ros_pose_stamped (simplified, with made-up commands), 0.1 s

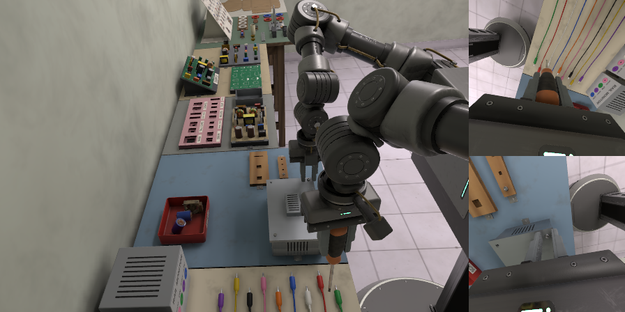R 411 -169 85, 0 0 -100, -100 0 0, 20. L 420 224 272, 0 0 -100, 98 18 0, 29. Camera 528 615 782, 9 -79 -61, -99 -4 -10
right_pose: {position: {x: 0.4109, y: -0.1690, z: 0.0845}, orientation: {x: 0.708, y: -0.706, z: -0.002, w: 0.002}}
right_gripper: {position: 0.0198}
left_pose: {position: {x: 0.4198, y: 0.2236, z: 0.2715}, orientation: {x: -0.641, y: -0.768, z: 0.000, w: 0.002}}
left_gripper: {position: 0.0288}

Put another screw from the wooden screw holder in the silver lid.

right_pose: {position: {x: 0.4110, y: -0.1690, z: 0.0934}, orientation: {x: 0.708, y: -0.706, z: -0.001, w: 0.002}}
left_pose: {position: {x: 0.4195, y: 0.2236, z: 0.2719}, orientation: {x: -0.641, y: -0.768, z: 0.000, w: 0.002}}
left_gripper: {position: 0.0002}
